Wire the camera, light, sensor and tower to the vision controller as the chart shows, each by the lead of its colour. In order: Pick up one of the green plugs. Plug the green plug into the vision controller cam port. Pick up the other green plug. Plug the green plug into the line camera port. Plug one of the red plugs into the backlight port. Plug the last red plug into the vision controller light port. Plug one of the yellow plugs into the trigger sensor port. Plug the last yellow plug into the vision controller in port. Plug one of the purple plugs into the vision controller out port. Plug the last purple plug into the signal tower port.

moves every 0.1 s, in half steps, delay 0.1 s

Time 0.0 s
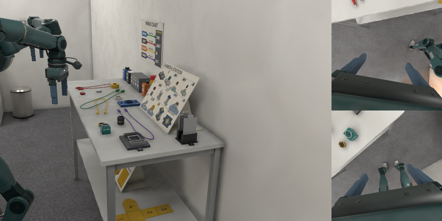C519 R399594545500600500500500400110e374520476 L309586718499600500500500400110e355535658

hold
R498500501
R496502506504504503500
R490502516507508506500
R483504526513514509500e503504501
R477504535518520514500e501502502
R473502546523526520500e503506501
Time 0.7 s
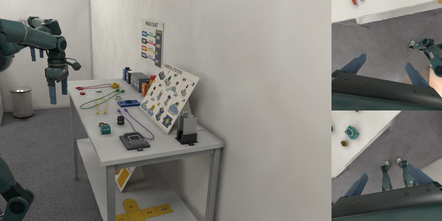C519 R397595548496600506494505400110e374521476 L309586718499600500500500400110e355535658

R469498556527532525500e505508502
R465492567529538528500e507510501
R464486574531544534500e507512501
R468478579533552542500e506514499
R475468584534558548500e508518498
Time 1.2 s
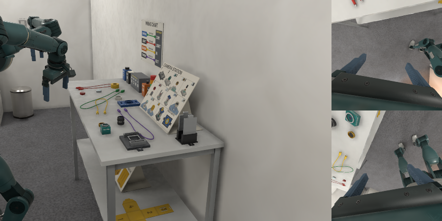C519 R389594564479592533460523411110e375523477 L309586718499600500500500400110e355535658

R485458586534564553500e508518498
R497452588532570560500e508518498
R512448583532576569500e508518498
R531444576531580576500e508520498
R552448564527584582500e510522498
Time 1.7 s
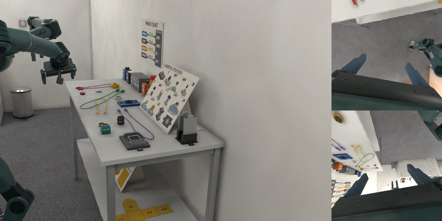C519 R386583586472562573409507459110e377527478 L309586718499600500500500400110e355535658

R570456551525586586500e511524499
R586468537523588591500e509524500
R596486521521588596500e509526500
R601506503518588600500
R601530486516590601500
